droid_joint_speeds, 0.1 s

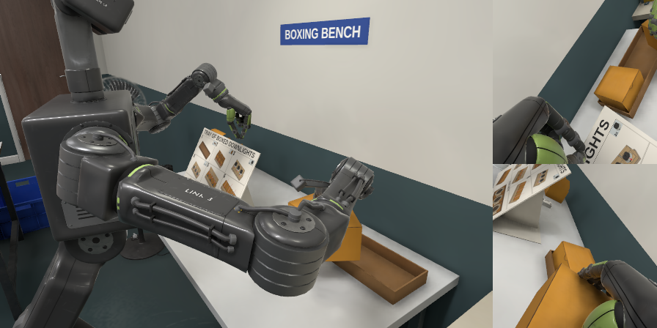R joints 74 44 -81 89 108 -50 -39, 519 -100 175, 1 16 -99, 29 94 16, 96, tips 16 -17 120, 21 110 122, 4 107 126, -13 108 121, -28 102 103. L joints 47 65 -21 128 72 -92 31, 419 277 311, 0 0 -100, -96 27 0, 0, tips 14 -40 123, 18 -51 125, 7 -43 68, -10 -41 60, -22 -40 55. Torso joints 450. Base. Camera 134 -746 613, 26 90 -36, 95 -30 -3

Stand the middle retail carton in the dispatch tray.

[0.42, -0.41, -0.41, -0.10, -1.35, 0.49, 2.34, 0.00, 0.000, 0.000, 0.000, 0.000, 0.000, 0.000, 0.000, 0.000, 0.000, 0.000, 0.000, 0.000, 0.000, 0.000, 0.000, 0.00, 0.00, 0.00, 0.00, 0.00, 0.00, 0.00, 1.00, 0.000, 0.000, 0.000, 0.000, 0.000, 0.000, 0.000, 0.000, 0.000, 0.000, 0.000, 0.000, 0.000, 0.000, 0.000, 0.000, 0.000, 0.000, 0.00]
